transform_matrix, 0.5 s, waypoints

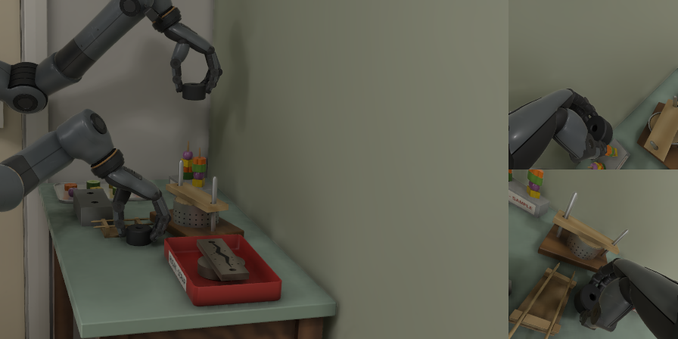R 585 -60 826, 0 1 -100, 100 -5 0, 44, tips 17 16 124, 26 78 125, 6 76 125, -15 75 121. L 712 151 1078, 0 0 -100, -100 2 0, 42, tips 17 -16 124, 26 -75 125, 6 -73 124, -14 -67 121. Camera 475 -1632 1344, 20 95 -24, 98 -19 5
right matrix: 0.050 0.999 -0.004 0.585 0.999 -0.050 0.012 -0.060 0.012 -0.005 -1.000 0.826; gripper: 0.044; thumb: 0.017 0.016 0.124; index: 0.026 0.078 0.125; middle: 0.006 0.076 0.125; ring: -0.015 0.075 0.121
left matrix: -0.021 -1.000 0.004 0.712 -1.000 0.021 0.000 0.151 0.000 -0.004 -1.000 1.078; gripper: 0.042; thumb: 0.017 -0.016 0.124; index: 0.026 -0.075 0.125; middle: 0.006 -0.073 0.124; ring: -0.014 -0.067 0.121

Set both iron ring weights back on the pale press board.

right matrix: 0.050 0.999 -0.004 0.586 0.999 -0.050 0.012 -0.060 0.012 -0.004 -1.000 0.848; gripper: 0.026; thumb: 0.018 0.037 0.119; index: 0.025 0.065 0.123; middle: 0.006 0.071 0.123; ring: -0.015 0.071 0.121
left matrix: -0.021 -1.000 0.004 0.712 -1.000 0.021 0.000 0.151 0.000 -0.004 -1.000 1.080; gripper: 0.027; thumb: 0.019 -0.036 0.120; index: 0.025 -0.062 0.122; middle: 0.006 -0.067 0.122; ring: -0.015 -0.067 0.121
